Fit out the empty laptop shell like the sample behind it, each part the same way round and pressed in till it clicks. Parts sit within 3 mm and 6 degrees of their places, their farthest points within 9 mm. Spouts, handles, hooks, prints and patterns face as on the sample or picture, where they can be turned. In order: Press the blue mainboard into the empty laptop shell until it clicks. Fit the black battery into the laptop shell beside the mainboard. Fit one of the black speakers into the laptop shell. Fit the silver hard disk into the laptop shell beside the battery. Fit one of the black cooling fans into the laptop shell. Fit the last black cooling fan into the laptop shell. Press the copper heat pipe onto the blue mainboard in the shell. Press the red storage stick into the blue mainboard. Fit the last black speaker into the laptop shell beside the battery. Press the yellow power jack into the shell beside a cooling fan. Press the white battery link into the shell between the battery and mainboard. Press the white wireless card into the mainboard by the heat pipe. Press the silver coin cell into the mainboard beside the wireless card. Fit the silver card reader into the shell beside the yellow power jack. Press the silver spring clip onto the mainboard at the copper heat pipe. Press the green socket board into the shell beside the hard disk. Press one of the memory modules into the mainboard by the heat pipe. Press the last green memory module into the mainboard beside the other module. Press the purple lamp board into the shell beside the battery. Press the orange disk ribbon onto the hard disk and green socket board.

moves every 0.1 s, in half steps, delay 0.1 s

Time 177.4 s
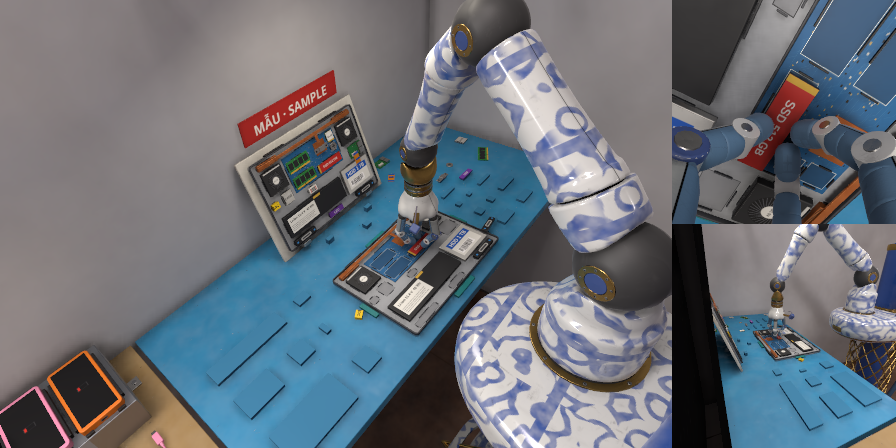C542 R526687434500600499425501566012t500483647i510508645m491508645e543555396

R500510500
R500514500
R500520500
R500526500
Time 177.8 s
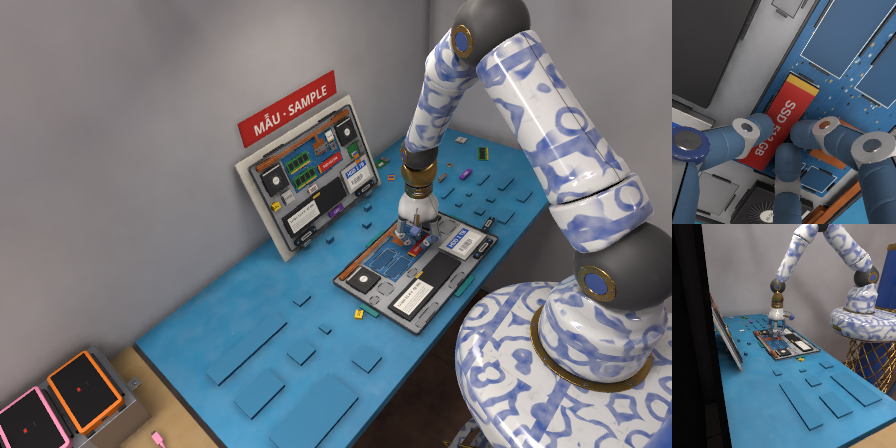C542 R526688434500600499425500566012t500484647i509509645m491509645e543556396

R499530501
hold
hold
R500520503
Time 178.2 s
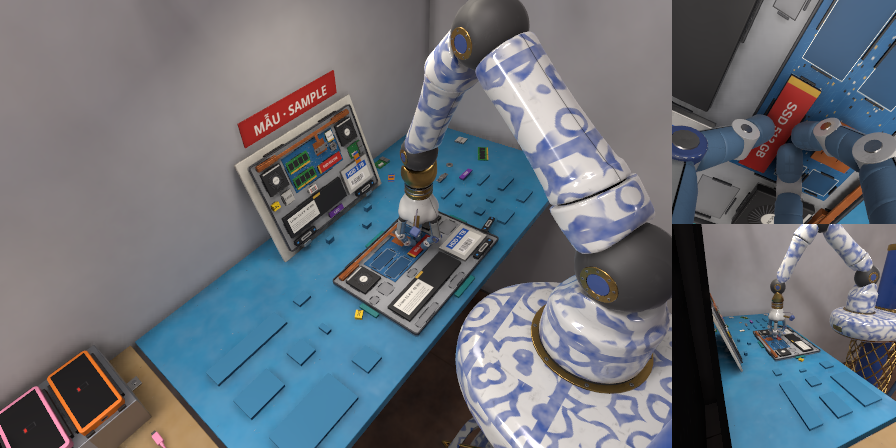C542 R526689434500600499425501567012t500484646i509510645m491510645e542556397

R500510503i499496499
R500500503t500502500i502497500m498497500
R499492501t500497500i507500501m493500501
R499492501t500494500i511502501m489502501
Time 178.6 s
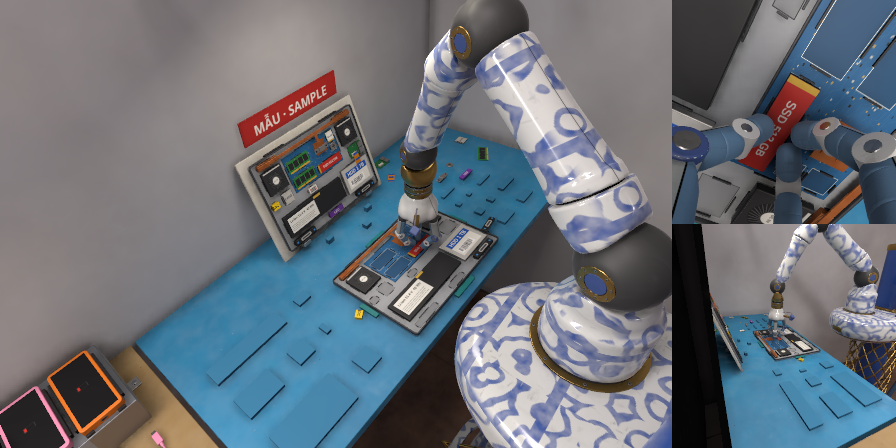C542 R526688434500600499425501566012t500483647i510509645m491509645e543556396

R500494500t500493500
Rt500495501i506503501m494503501
hold
hold
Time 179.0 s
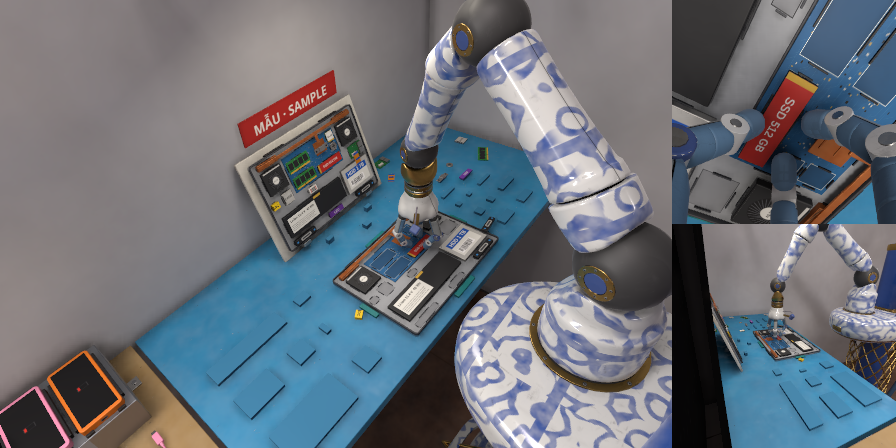C542 R526687434500600499425500566030t500476647i520511646m480511646e543555396

R500494500
R503488500
R513480505499498501500
R528476510497496503500
R546482515494494505500
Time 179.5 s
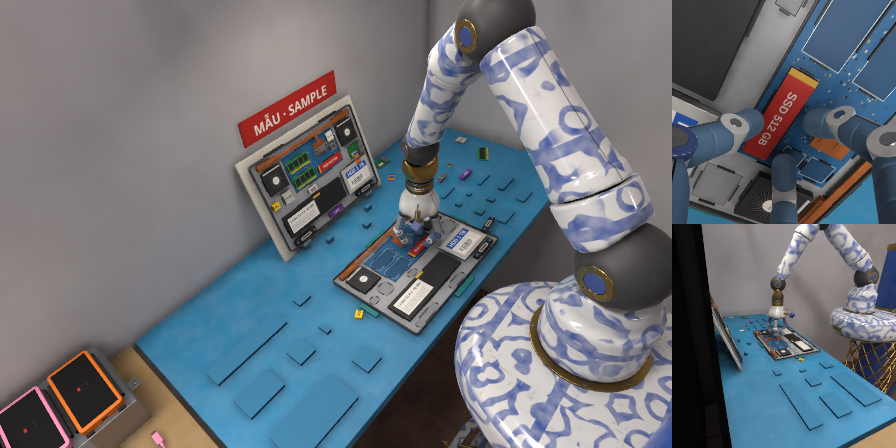C542 R527685435499600499425500566031t500476647i520512647m480512647e545553395

R564490520491492508500
R585496528491490508500
R600498533491490508500e575508529
R606500533491490508500
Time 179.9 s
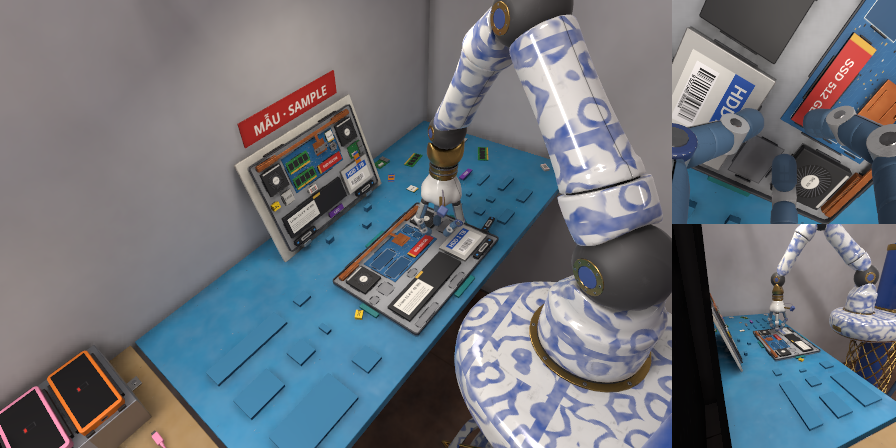C542 R540682439495600494421500561031t500476647i520512647m480512647e558552400

R603502533491490508500
R589502530491490508500
R570500523493490507500
R549498515493494504500
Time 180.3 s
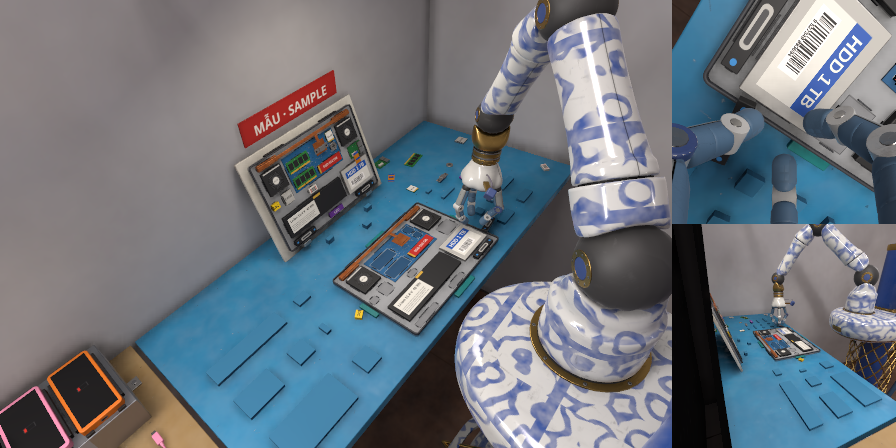C542 R562682446488598486417498555031t500476647i520512647m480512647e574556405

R531498510494496503500
hold
R504500502
hold
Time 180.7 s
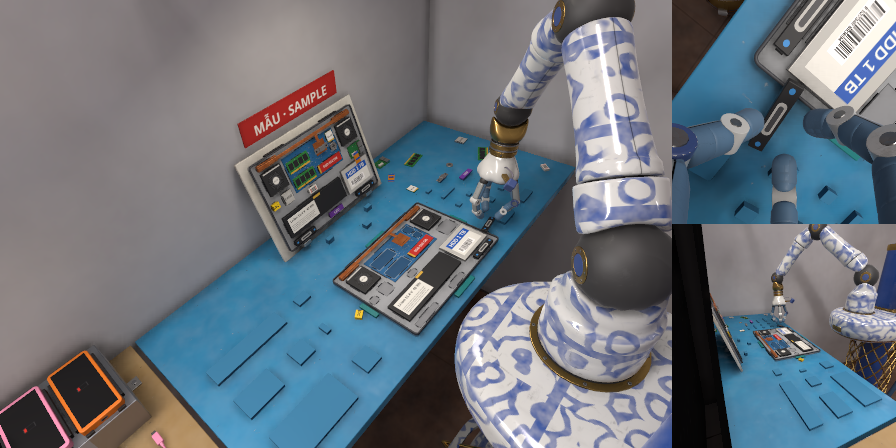C542 R569682448486597482415498552031t500476647i520512647m480512647e580558407

hold
R499508501
R500516503500502497500
R500520503
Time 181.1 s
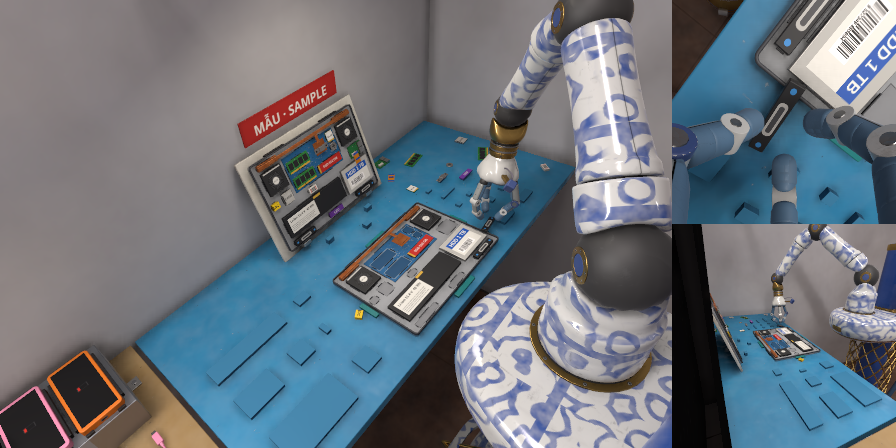C542 R569683448487597482415498552031t500476647i520512647m480512647e580559407

R500520503499500499500
R500516500499500499500
R500512500
R499508499
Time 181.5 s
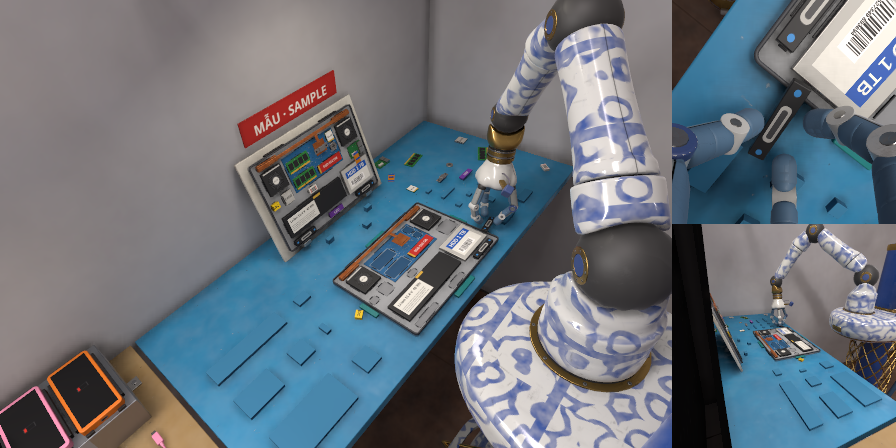C542 R569687449488598481415500553031t500476647i520512647m480512647e579562410

R499506499
hold
hold
Rt500504500i498499500m502498500
Rt500506500i496497500m504497500
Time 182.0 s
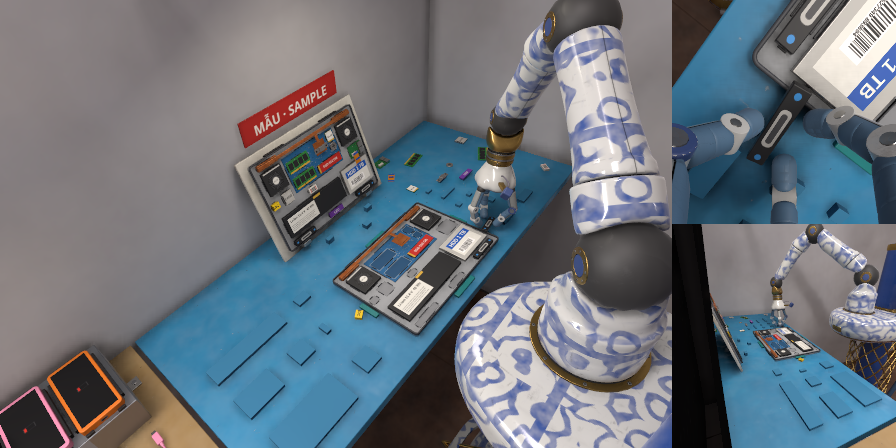C542 R569688449488598481415500553031t500476647i520512647m480512647e579562410

Rt500506500i496497500m504497500
Rt500506500i495497500m505498500
Rt500506500i495498500m505498500
Rt500506500i495498500m505497500
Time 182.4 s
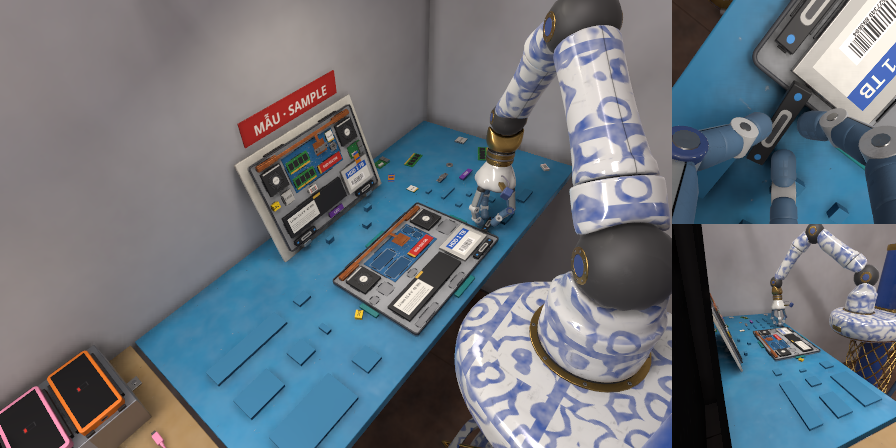C542 R569688449488598482415500553020t500483647i516509647m484509647e579562410

Rt500506500i495497500m505497500
Rt500501499i495497499m501499499
Ri495496499
Ri494496499
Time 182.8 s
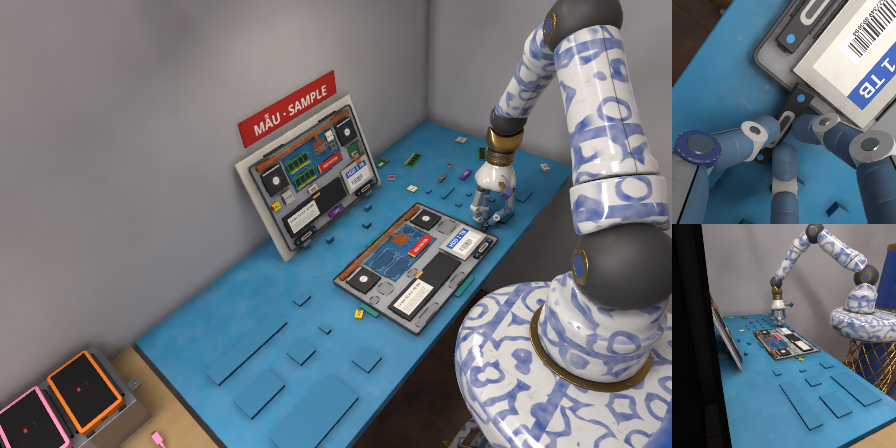C542 R569688449488598482415500553010t500488647i511508647m488508647e579562410

Rt500501500i499498499m500499500
Rt500505498i496497497m505497498
Ri496497497m506497498
hold
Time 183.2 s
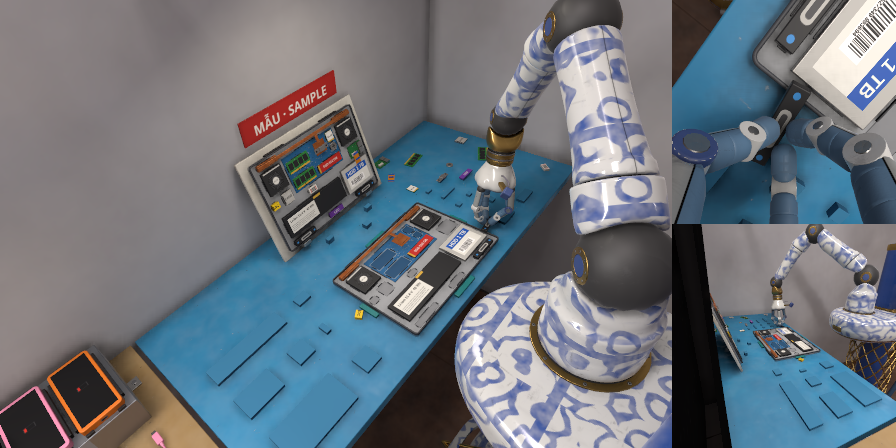C542 R569688449488598482415500553007t500488646i508506646m489507646e579562410

hold
hold
hold
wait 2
R500498497
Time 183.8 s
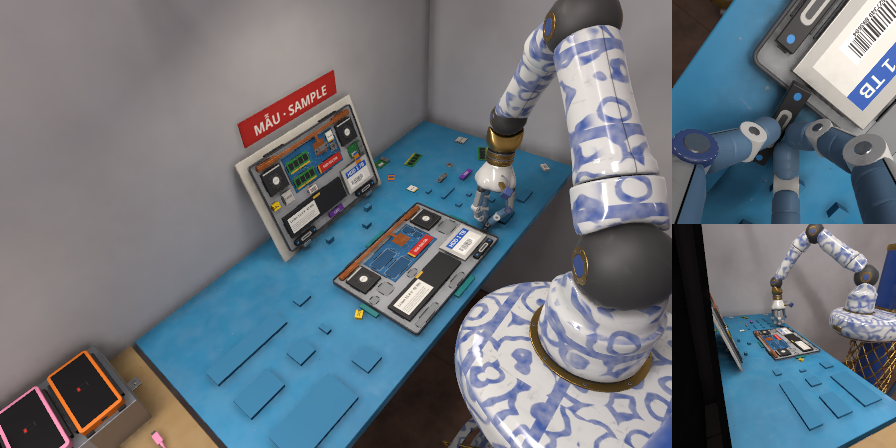C542 R569688449488598482415500553004t500488646i506506646m492507645e579562410

R500494497
R500490500
R499486499
R493480493500502500500
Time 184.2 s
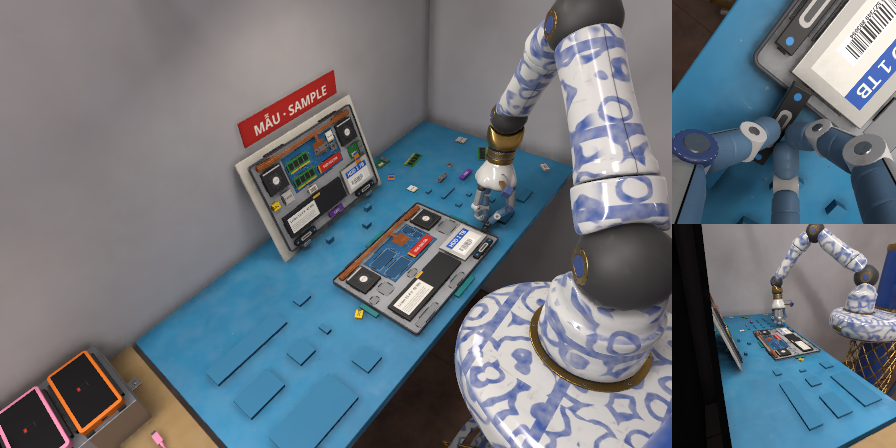C542 R569687448488598482415500553004t500488646i506506646m492506645e579562410

R487474482501502499500
R476476468503504497500
R467482455504506496500
R457486441504506496500
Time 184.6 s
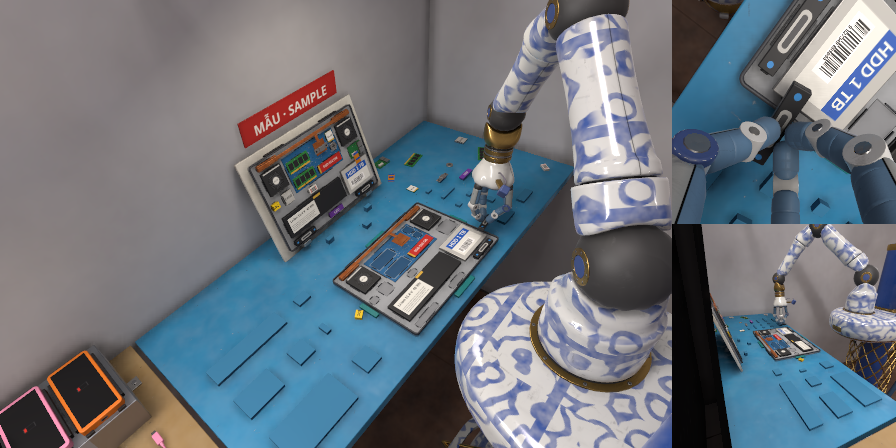C542 R565682443489598484417500555004t500488646i506506646m492506645e577556405

R449490430504506496500
R445492425504506496500
R445494425504506496500
R445496425504506496500
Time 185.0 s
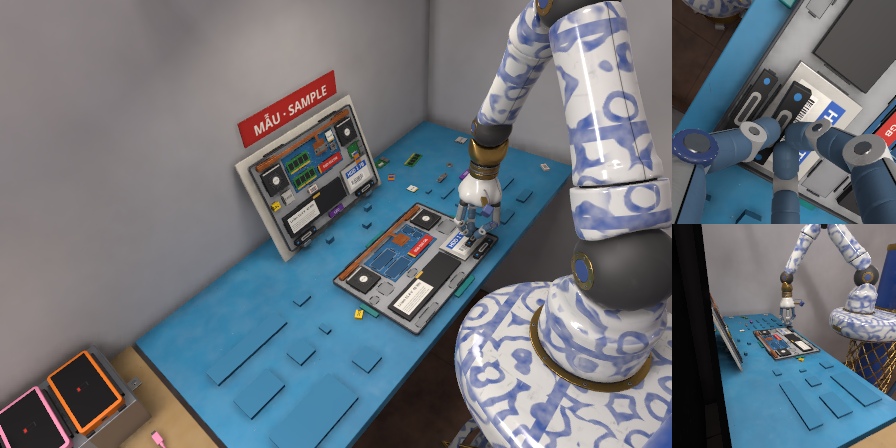C542 R554680428492599488419500559004t500488646i506506646m492506645e569548397

R445498425503504497500
R445500425503504497500
R445502425504506496500
R444502427504506496500
